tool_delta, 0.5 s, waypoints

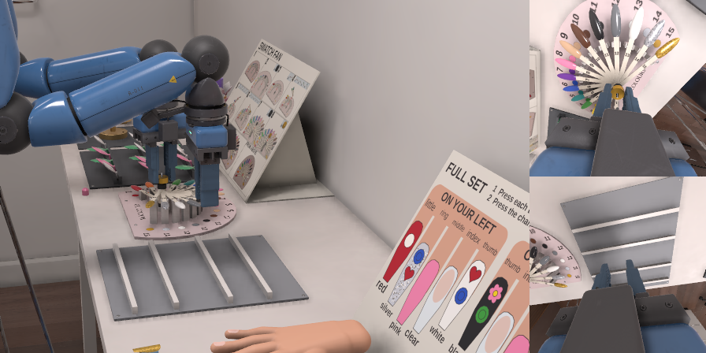R -88 471 1364, 0 100 0, 27 0 -96, 31. L -192 520 1625, 0 100 0, -87 0 -50, 24. Base. Camera 594, 0 31 95, 100 -1 0

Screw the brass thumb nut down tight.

R500499500499500500500 L499500500500500628476 B500501500
